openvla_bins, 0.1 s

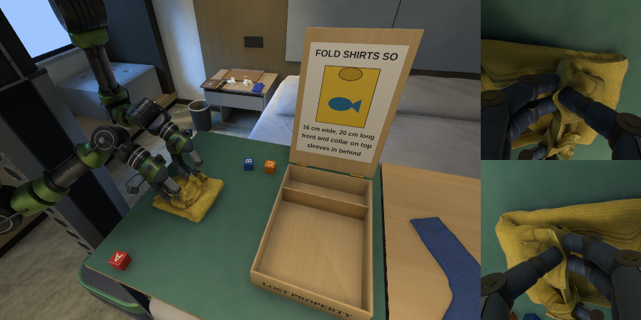R -198 109 729, 38 71 59, -80 -6 59, 0, tips 0 -6 142, 12 9 145, -12 10 145. L -156 44 799, 30 83 46, 89 -6 -46, 0, tips 0 6 141, 12 -9 145, -12 -8 144. Base. Camera 607, -7 -75 -66

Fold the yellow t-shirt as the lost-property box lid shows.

127 129 129 128 128 128 0 128 128 128 128 128 128 128 128 128 127 128 129 127 128 127 0 128 128 128 128 128 128 128 128 128 128 128 128
